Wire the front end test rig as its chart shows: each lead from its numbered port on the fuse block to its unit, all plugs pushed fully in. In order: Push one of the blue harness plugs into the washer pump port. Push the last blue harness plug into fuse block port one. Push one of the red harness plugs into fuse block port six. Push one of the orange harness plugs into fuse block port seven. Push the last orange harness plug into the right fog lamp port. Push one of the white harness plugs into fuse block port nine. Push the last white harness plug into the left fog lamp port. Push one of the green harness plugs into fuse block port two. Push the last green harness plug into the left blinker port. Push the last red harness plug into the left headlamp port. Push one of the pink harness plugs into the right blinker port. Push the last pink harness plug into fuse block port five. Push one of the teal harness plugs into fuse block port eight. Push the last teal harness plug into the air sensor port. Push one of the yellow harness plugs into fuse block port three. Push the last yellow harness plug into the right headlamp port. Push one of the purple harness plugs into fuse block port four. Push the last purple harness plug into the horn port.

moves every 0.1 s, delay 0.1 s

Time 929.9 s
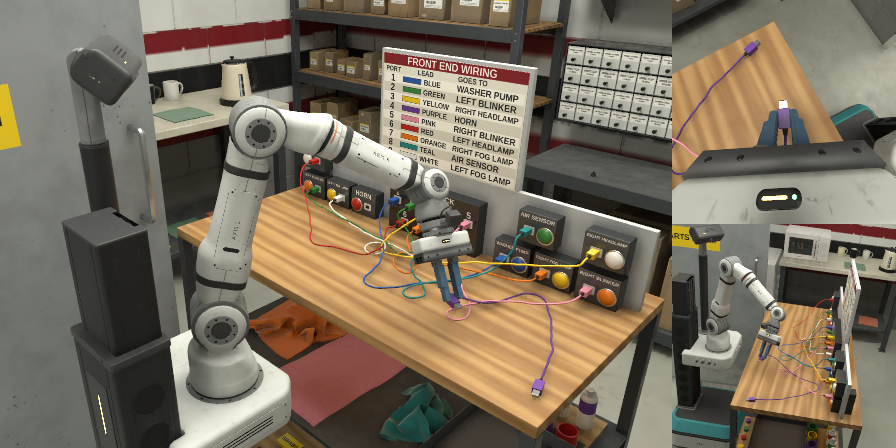C524 R556659510522584450408500460017e463574519

R487495532500481500500
R488494532500481500500
R489494532501481500500
R489495532501481500500
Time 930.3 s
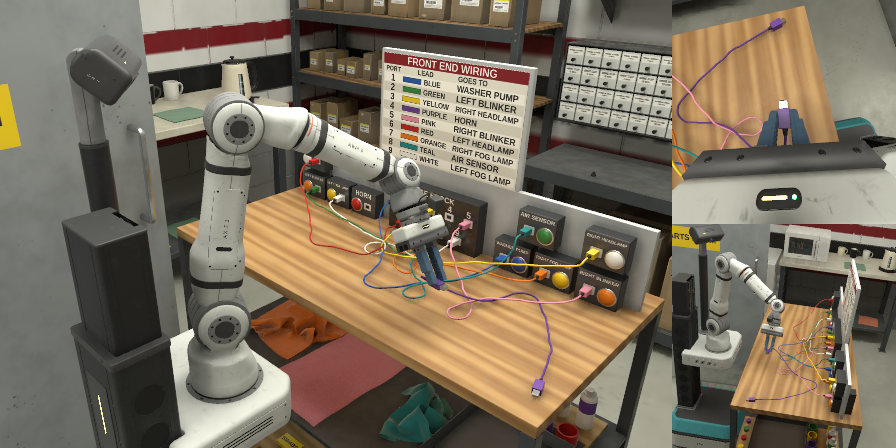C524 R551657523535583457423499436017e452571518

R488495532500481500500
R488495533500480500500
R488495533501480501500
R488494533501481501500
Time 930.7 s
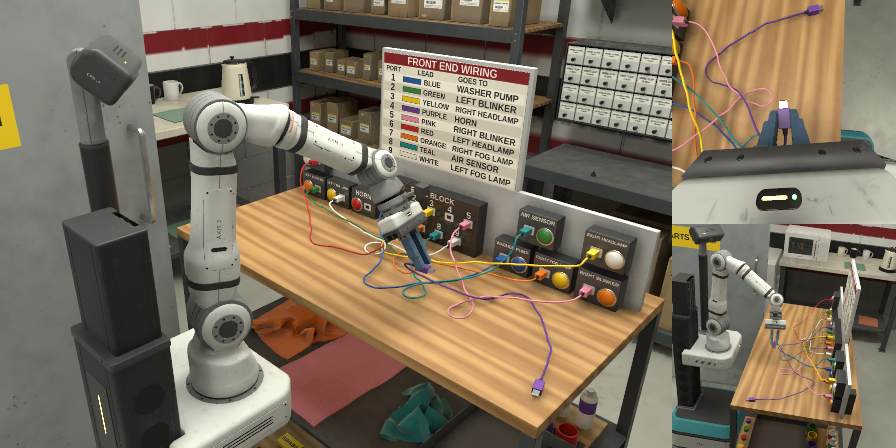C524 R546655537546583469444500417017e444571516

R488495534501481500500
R488495534500481500500
R491496533500480500500
R494496533501480500500
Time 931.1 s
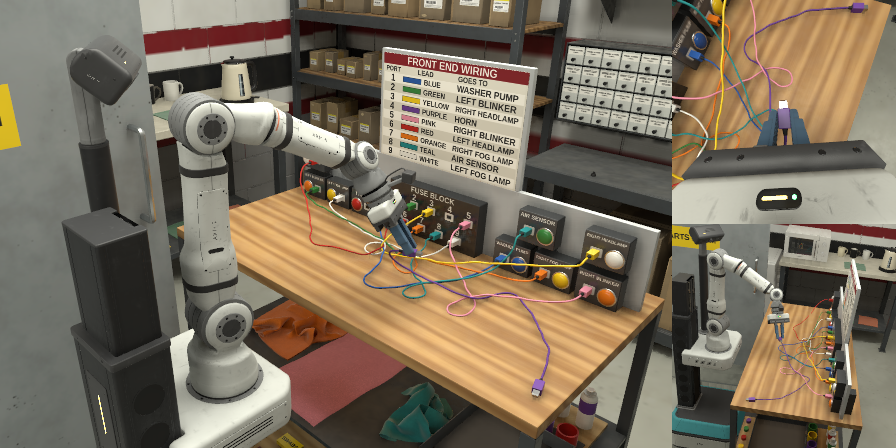C524 R540653551552584483470499405017e439570513

R499497532501481500500
R503497532500481501500
R506499532500480501500
R508499532501480500500
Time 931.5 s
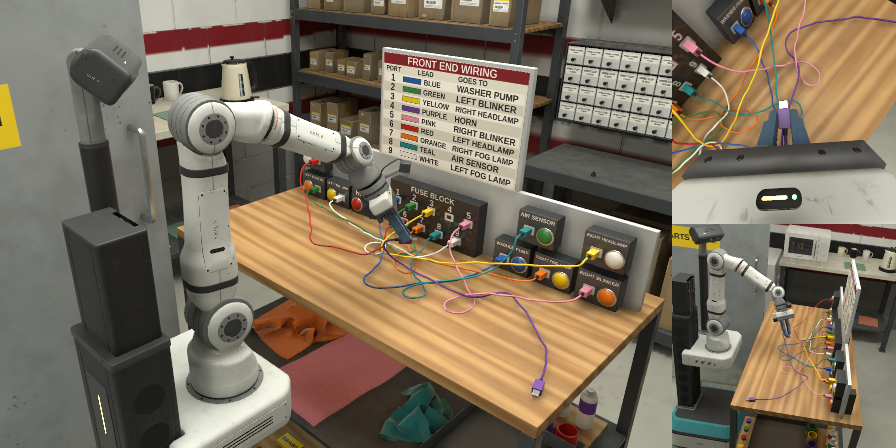C524 R540652565554584498498499400017e439570513

R509499532501481500500
R509499532500481500500
R509499531500480500500
R509499531501480499500
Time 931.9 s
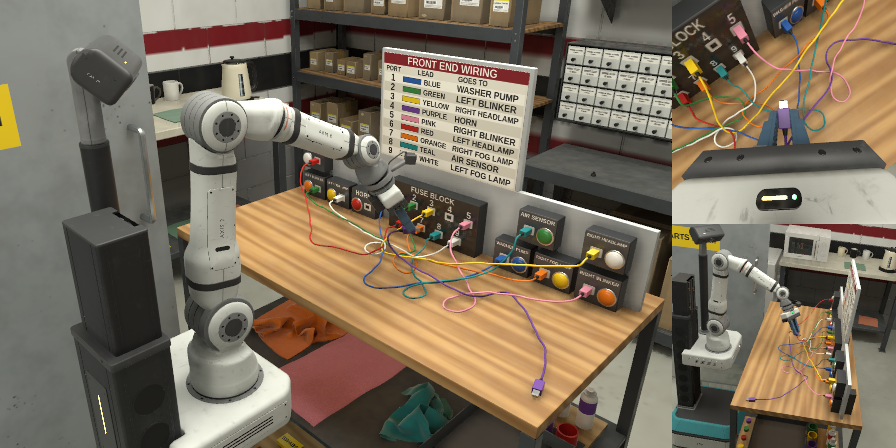C524 R544652579552584514526499404017e444571517

R511501531501481500500
R514504531500481500500
R520509531501482500500
R525514532501483499500
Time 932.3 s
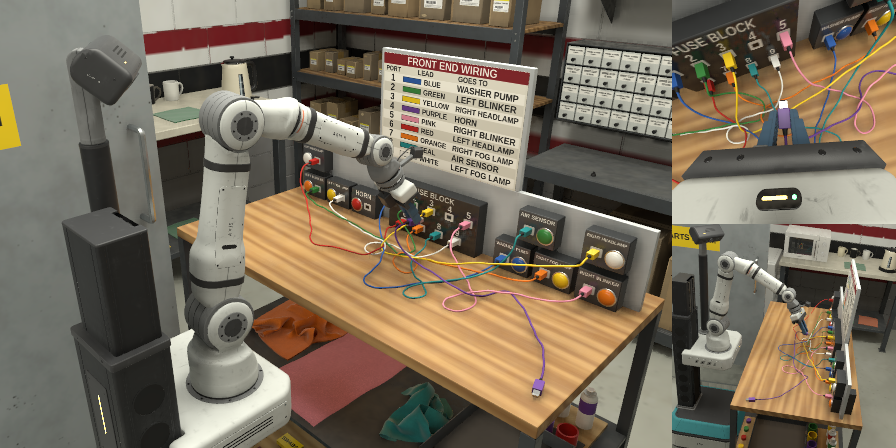C524 R549653592546584528552500415017e451572523

R528516531501485499500
R529516530501488499500
R528515527500492499500
R526513525500495500500
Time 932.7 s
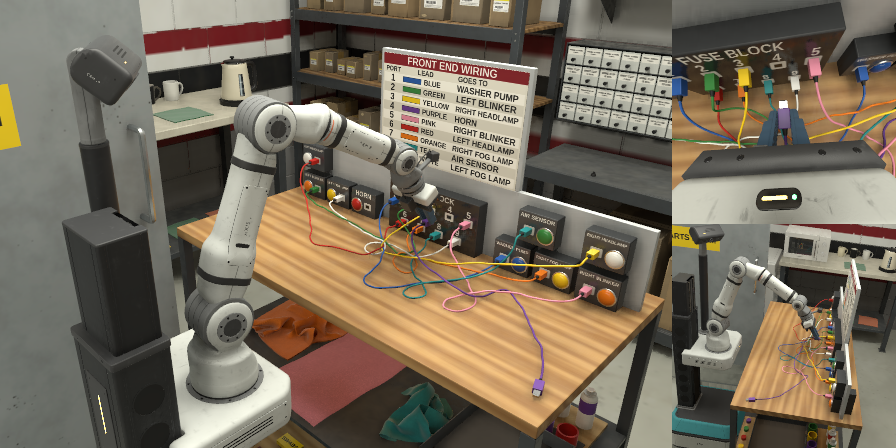C524 R561659605540584537568500427017e465576532

R520509520
R514506513501499500500
R507502507
hold
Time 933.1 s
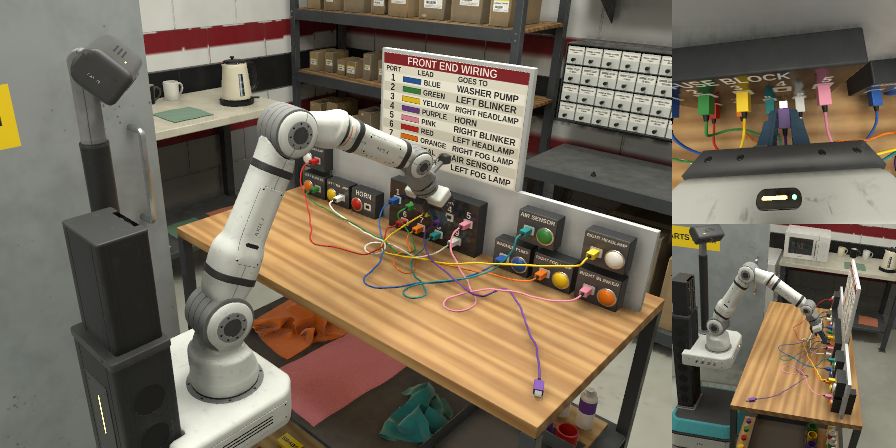C524 R568663613539584539570500429017e475581540

R500500500500500499500
hold
hold
R500499500
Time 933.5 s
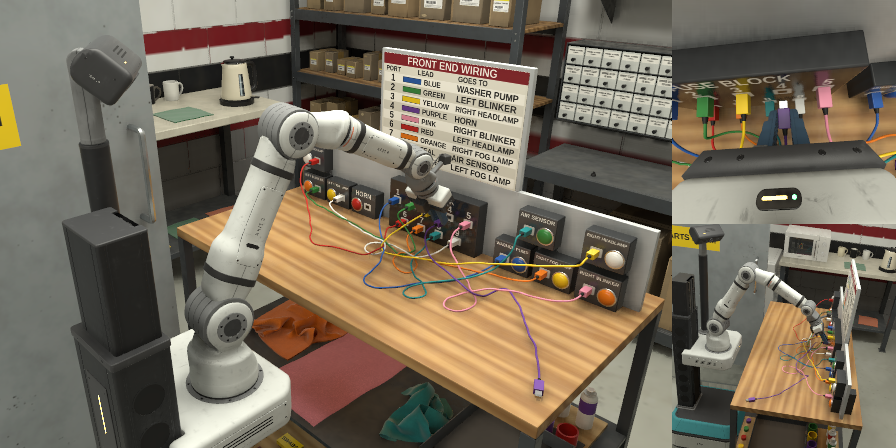C524 R568663613539583539570500429017e475581540

R501498501
R503498503
R504498504
R504498504
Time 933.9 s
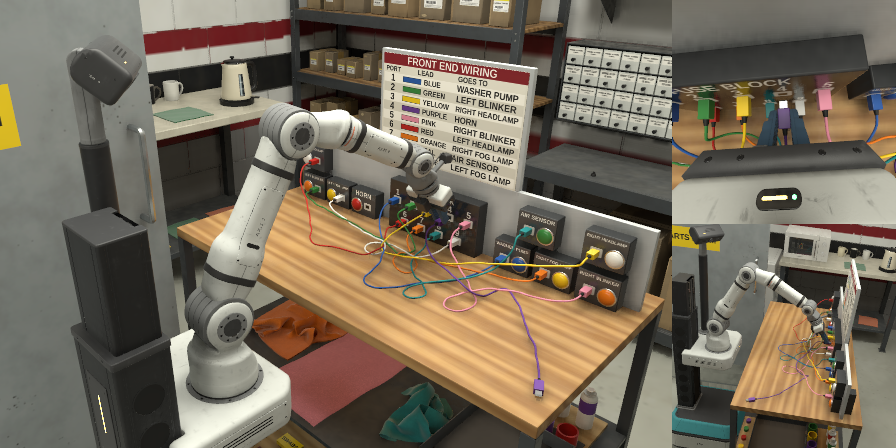C524 R569663614539583539570500429017e476581540

R504498503
R504499504
R504500504
R504500504
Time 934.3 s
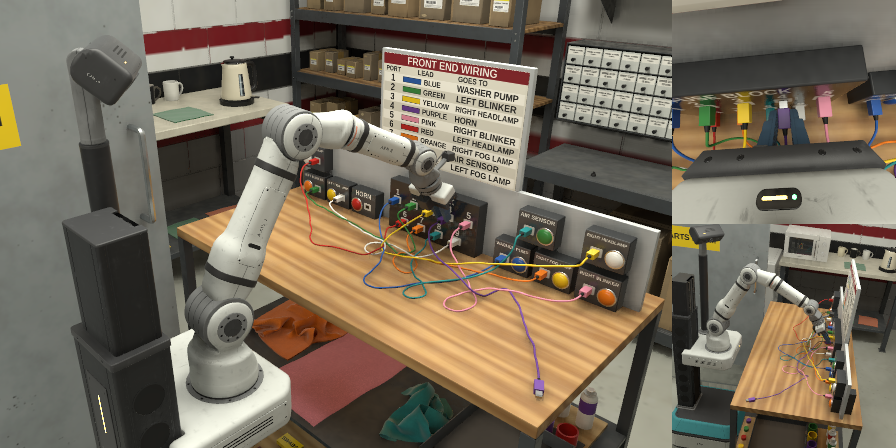C524 R571662616539583539570500429017e477582542

R504500504
R505500505
R506500506
R506500506
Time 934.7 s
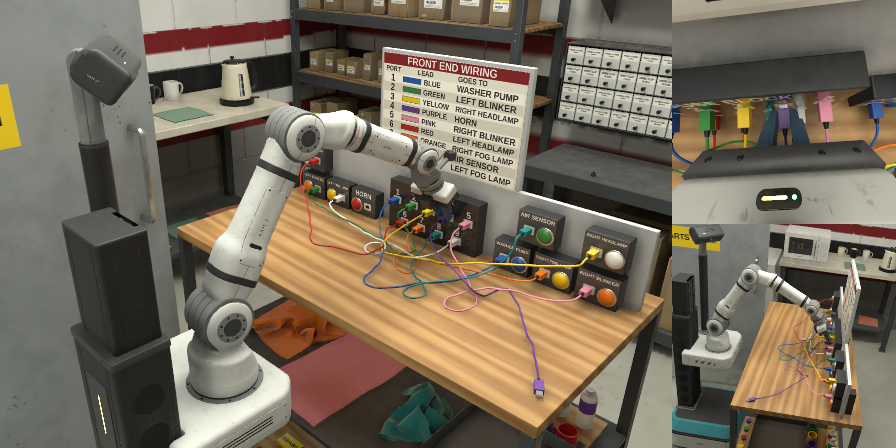C524 R572662617539584538570500429017e479583543

R507500507
R508500508
R507500507
R500500501501500499500
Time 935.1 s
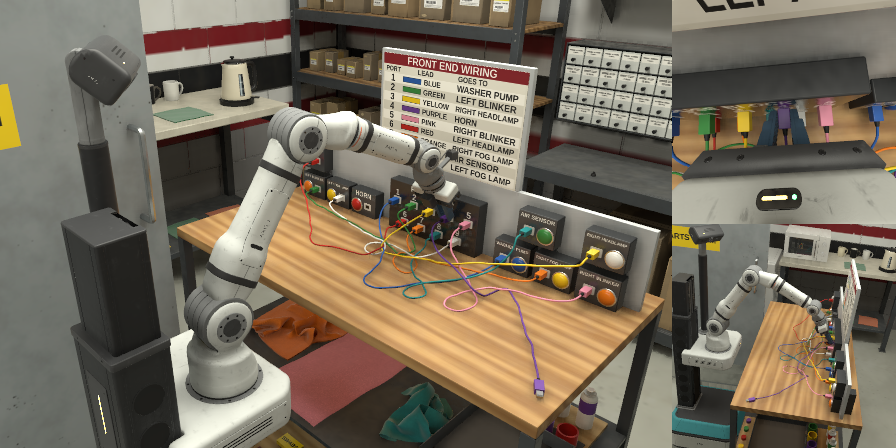C524 R573662618538584538570500429017e480584544

R500500501501500499500
hold
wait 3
R500500500
R499500500501500499500
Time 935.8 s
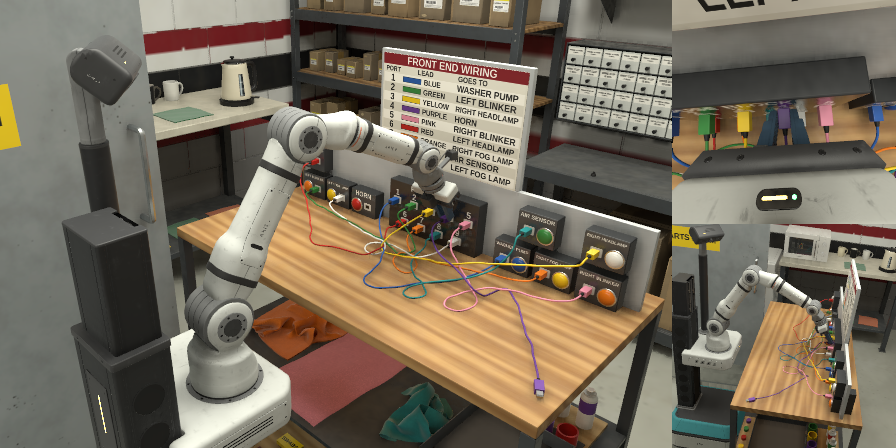C524 R573662618539584538570500429017e480584544

hold
hold
R499500500500500501512
hold
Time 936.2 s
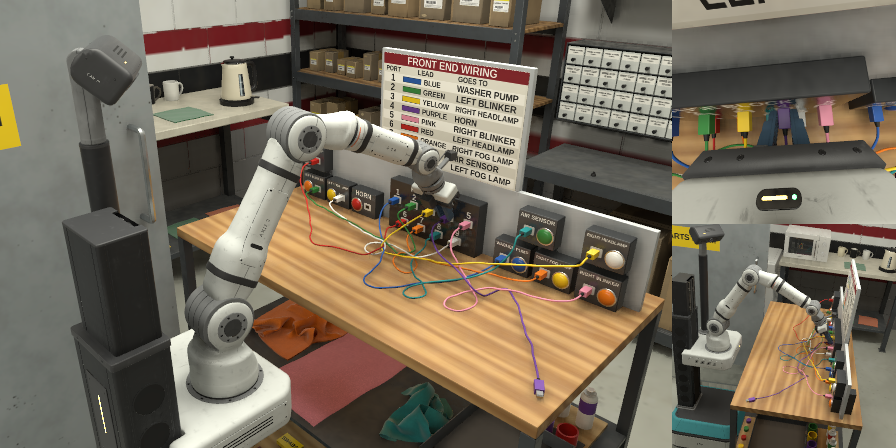C524 R573662618540583539570500429017e479584543

hold
hold
R500498499
R496491494
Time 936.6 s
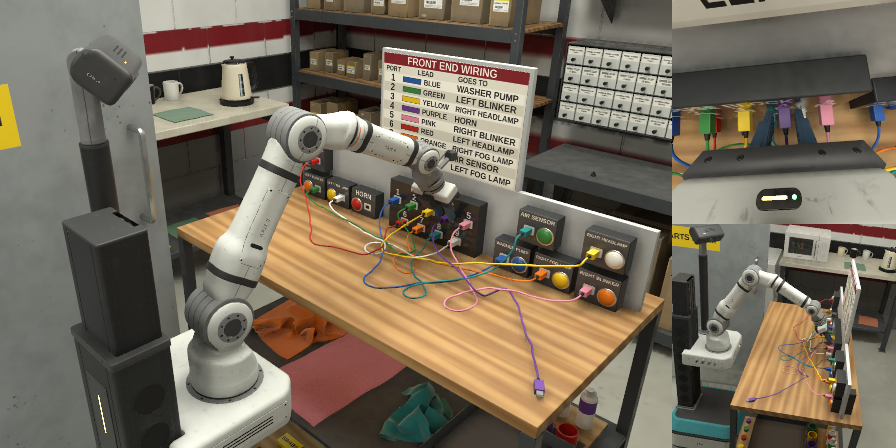C524 R573662618539584539570500429029e479584543

R491484486500502500500
R489479474499506500500
R491479464499511501500
R497487460499516502500
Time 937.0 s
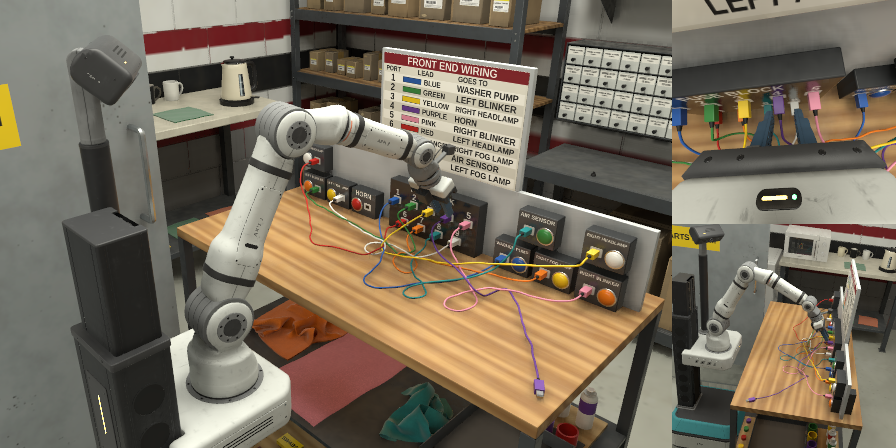C524 R570655610541584536566500425029e474580539

R503496462499518502500
R508503464498519502500
R508504464498519502500
R507503464499519502500
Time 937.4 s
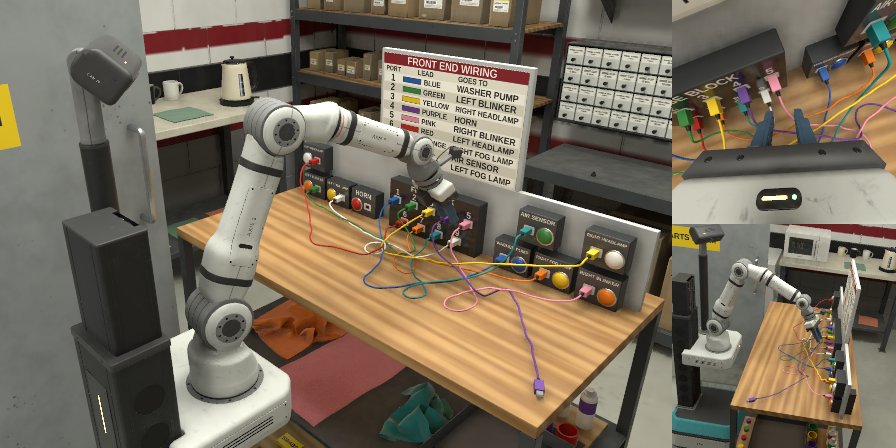C524 R571654594547585523544500410029e469577533

R507503464499519502500
R508504465499518502500
R508504465499518502500
R507504465499519502500
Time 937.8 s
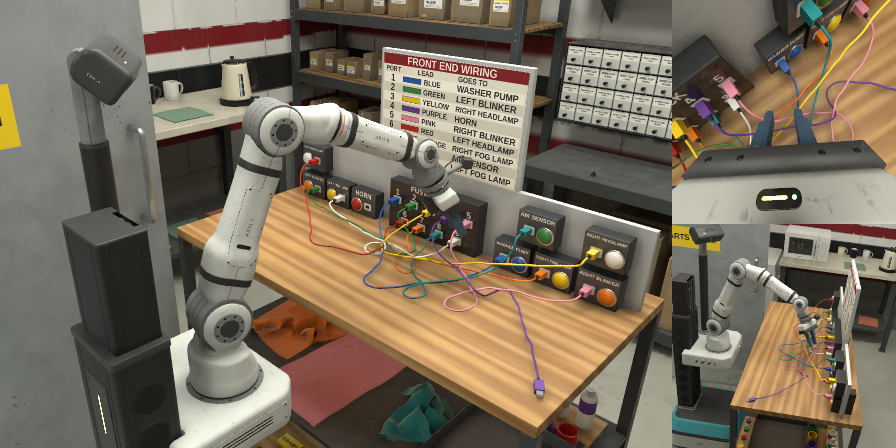C524 R575656579549587509519500402029e469577531

R506504464499519502500
R506504465500519502500
R507503465500519502500
R507503465500518502500
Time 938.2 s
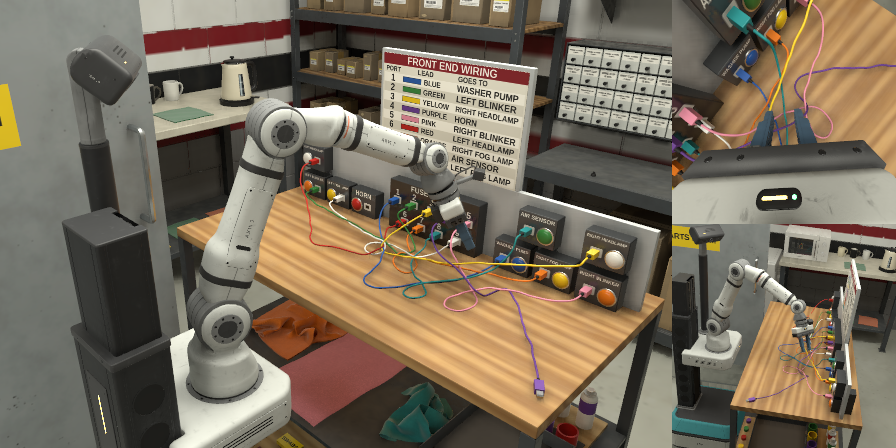C524 R578657564547588496491500400029e470577529

R506504465500518502500
R506504465500519502500
R506504465500519502500
R506503465500518501500
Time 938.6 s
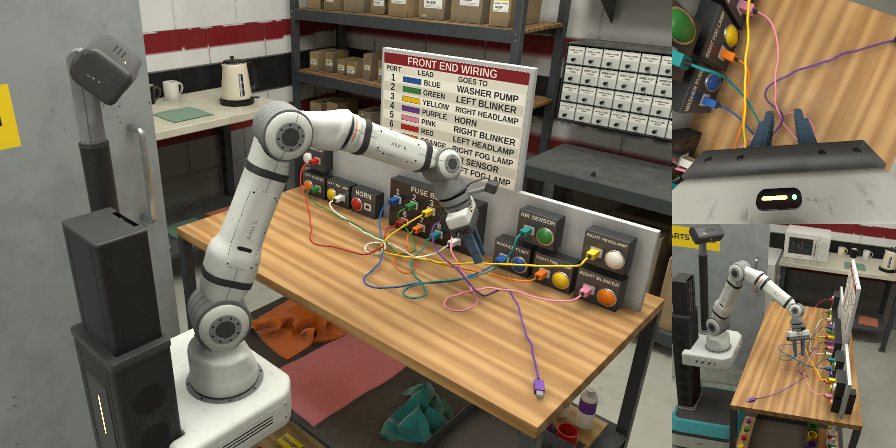C524 R581659549541590484464500407029e474578527

R505503465500518501500
R505504465501519502500
R506504466501519502500
R506503466501518501500
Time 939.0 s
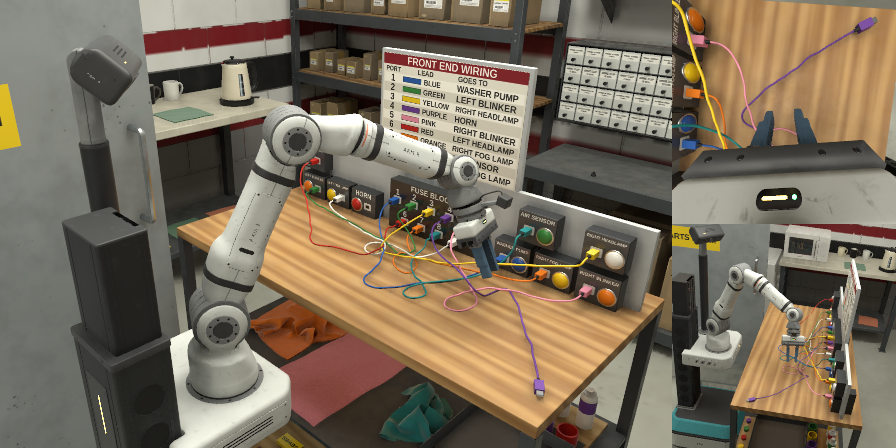C524 R583660534533591475440500420029e478579525

R505504466501518501500
R505503466501519502500
R505504466501519502500
R506504467501518501500
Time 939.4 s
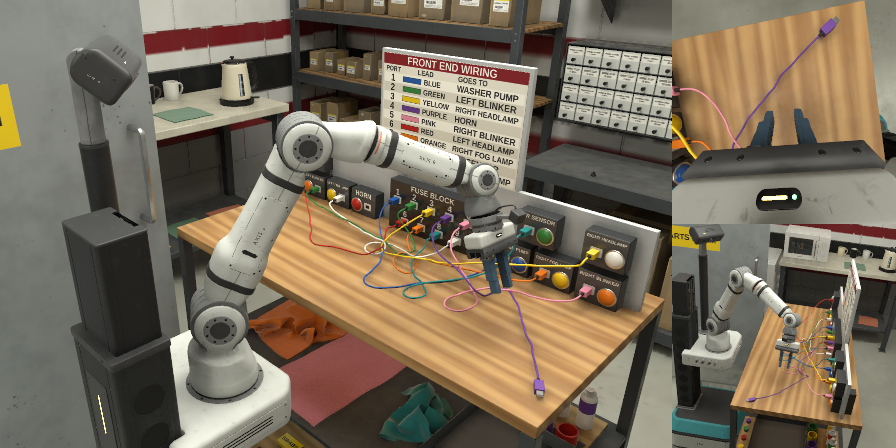C524 R586662520523592469421499439029e484581523

R505504466501518501500
R505503466501519501500
R505504467501519500500
R505504467502518500500
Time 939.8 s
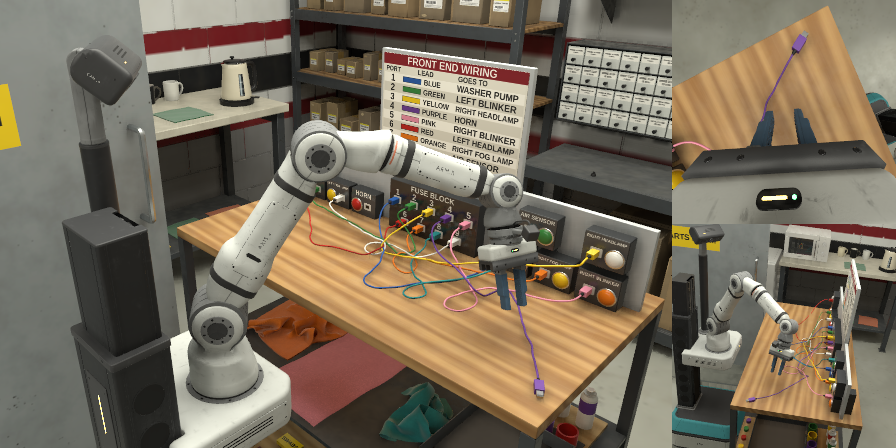C524 R588663506513593466407499463029e491585519

R505504467502518500519
R505503467502518501500
R505503468501519501500
R506505467501519500500
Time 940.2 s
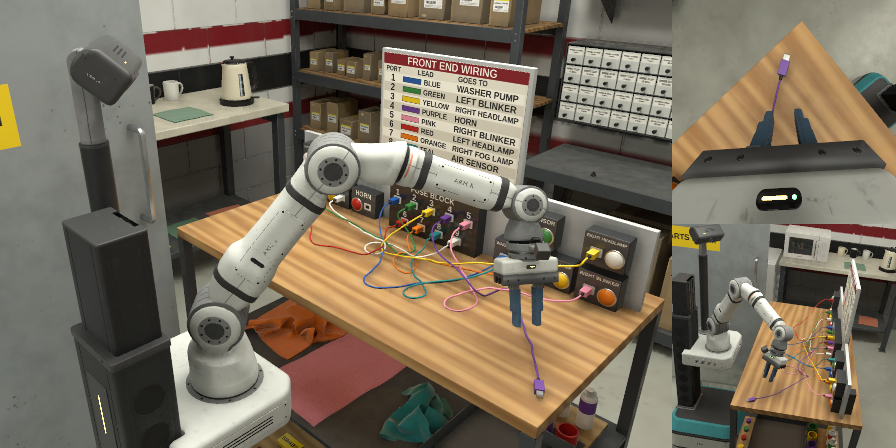C524 R590665492503594466401499489034e497589514

R506506467502518499500
R504509469502516499500
R503512472501514500500
R502515480500509500500
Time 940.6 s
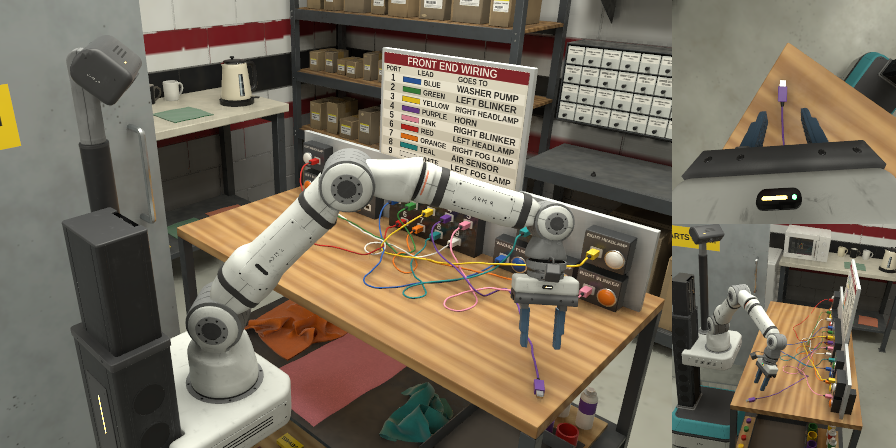C524 R593668478495595469401500515048e505595507

R501514488500504500500
R499508495
hold
hold
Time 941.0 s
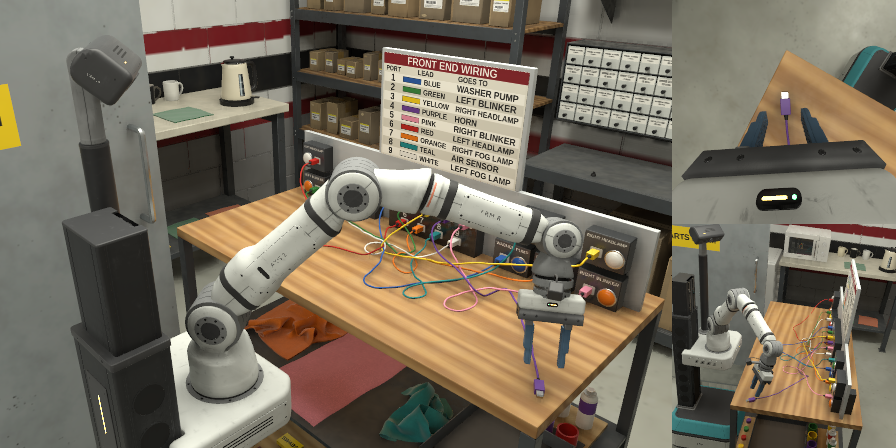C524 R593673474493595470402499521048e508598504

hold
hold
R500503500497501501478
R499506500492501502500
R500509501488500503500
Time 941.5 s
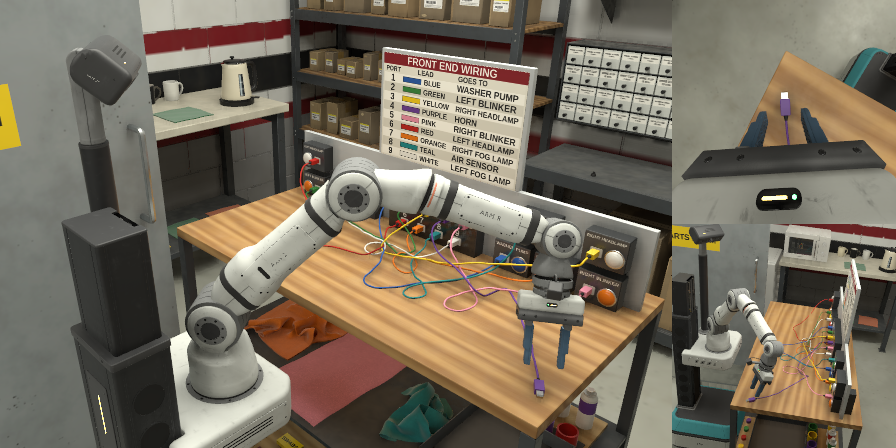C524 R593674474492594467402499522048e508598505

R499511501486500503500
R498514498487501503500
R498515495489501502500
R498514493
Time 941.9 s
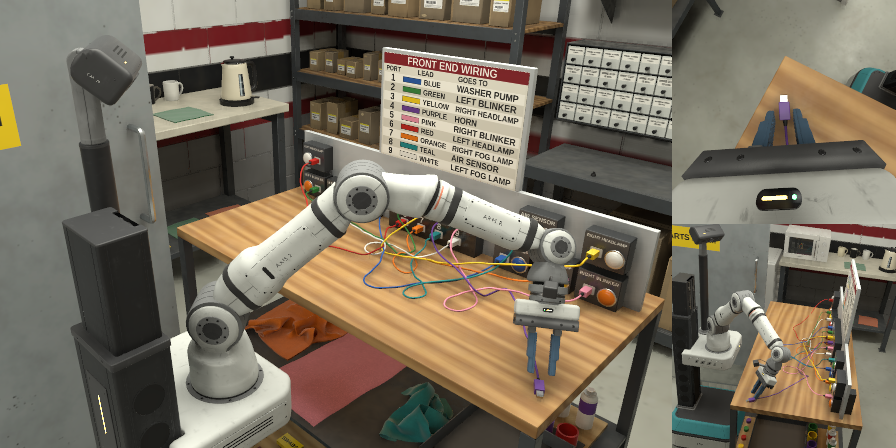C524 R593679473488586450403500523026e511601509

R498512493498500501500
R498507495
hold
R500500500
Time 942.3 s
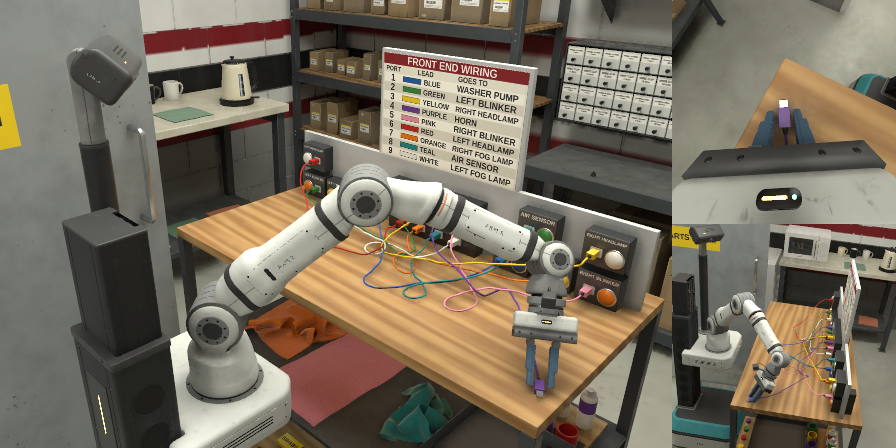C524 R592683471487584447403499523026e513603509

R500499500500500500474
R500500500
hold
hold
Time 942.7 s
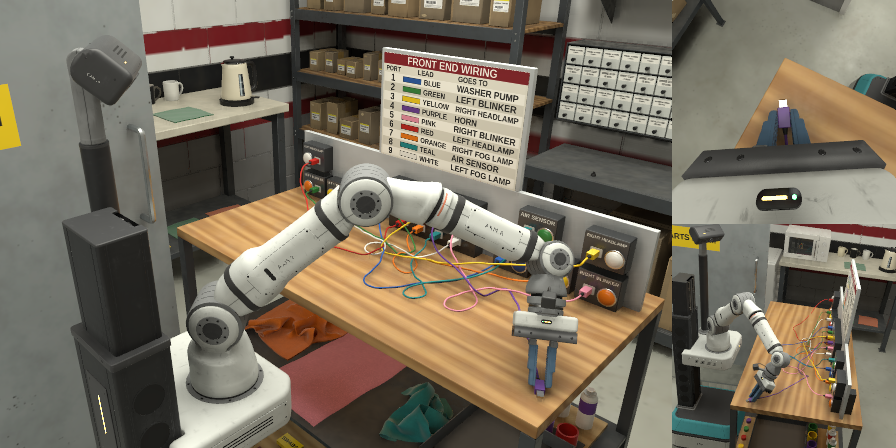C524 R592683471487584447403499523017e513603509

hold
hold
R499489499500499500500
R497476499500497500500
R496462498500495499500
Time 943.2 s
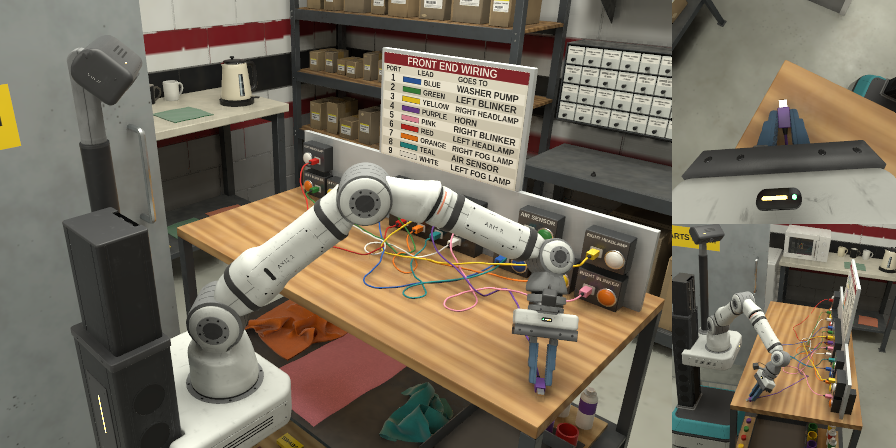C524 R592680471488584447402499521017e512602509

R494456498500493500500
R489455503500491500500
R483458510500488500500
R477465518500484500500
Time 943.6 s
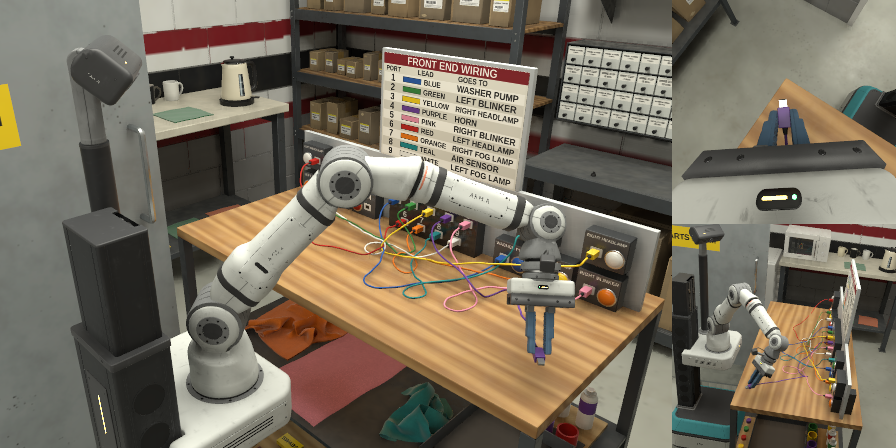C524 R588662472495584446400500510017e503594509

R473473523500482501500
R471478526500482501500
R470479527500482500500
R470481528500481500500
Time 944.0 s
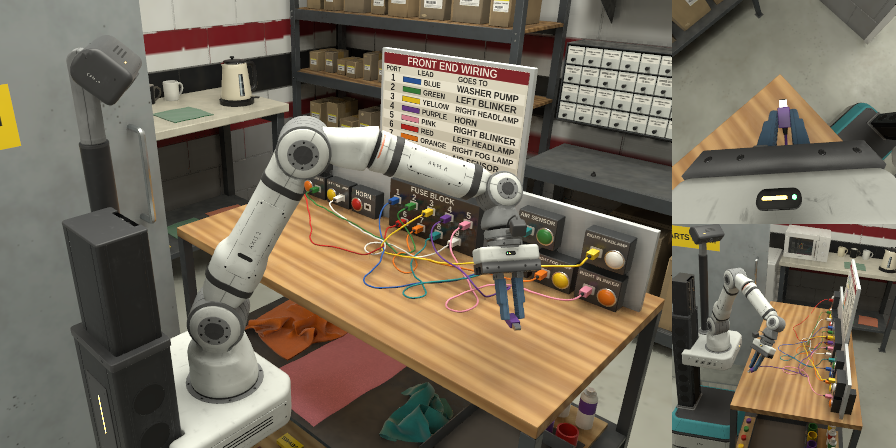C524 R576651481508584446401499484017e485581513

R470484531501481500500
R471489535501481501500
R471494538501481501500
R471499541500482500500
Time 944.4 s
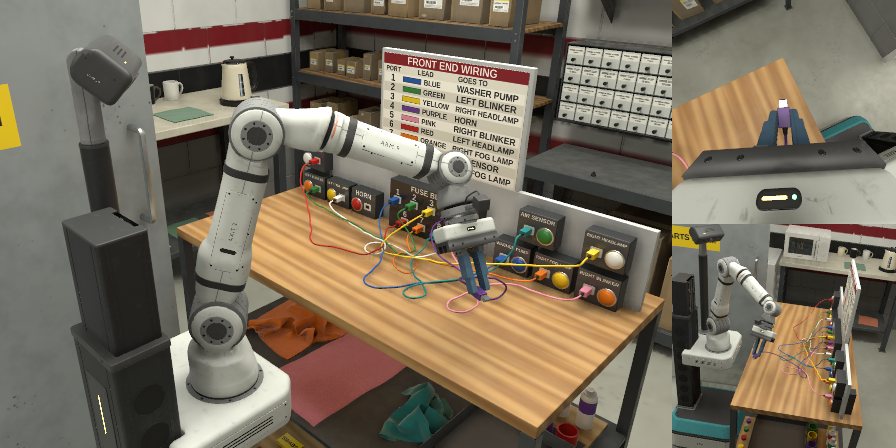C524 R564645495523584451410499456017e463573515

R471502543500482500500
R471504544501481501500
R471504545501481501500
R471504545501481500500
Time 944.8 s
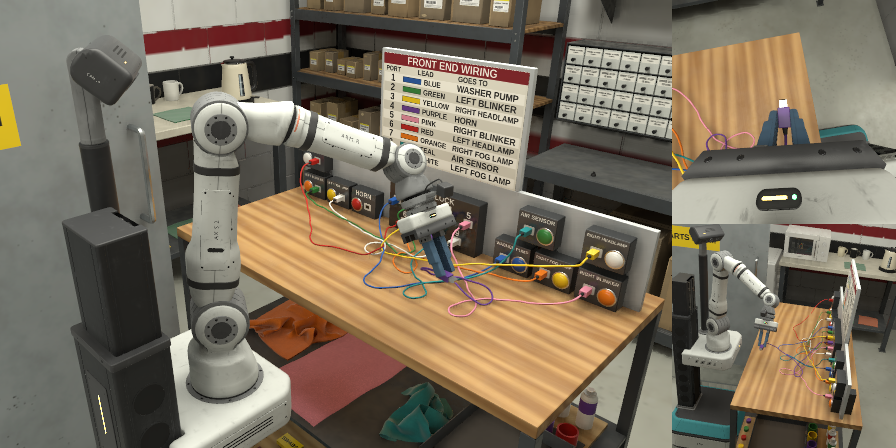C524 R551647513536584459425499433017e446571515

R471504546501481500500
R470504546501481501500
R471505547501481501500
R473505548501481501500
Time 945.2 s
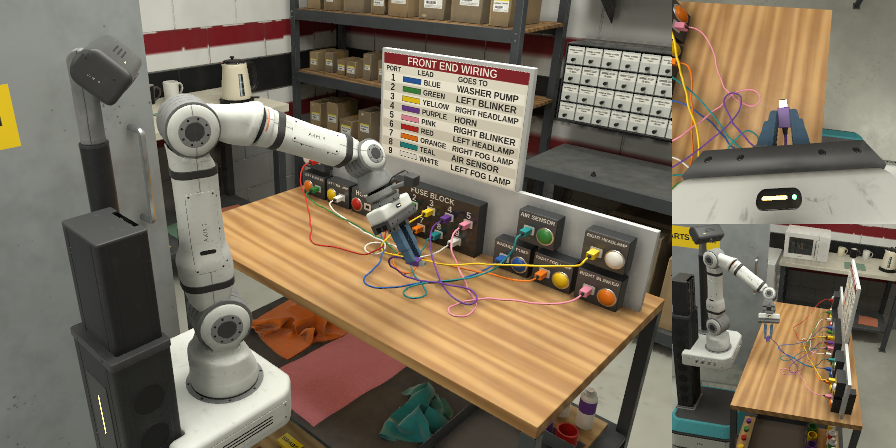C524 R538648532546584470447499415017e434571511

R475505548501481501500
R478506550501481500500
R479506552501481500500
R480506553500481501500
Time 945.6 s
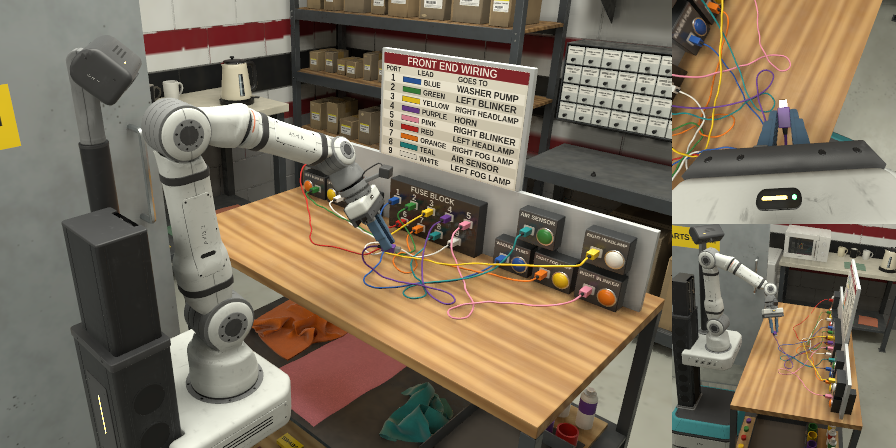C524 R527651552552584484472500404017e429571506

R480506553500481501500
R481507553501481501500
R480507553501481500500
R480506553501481500500
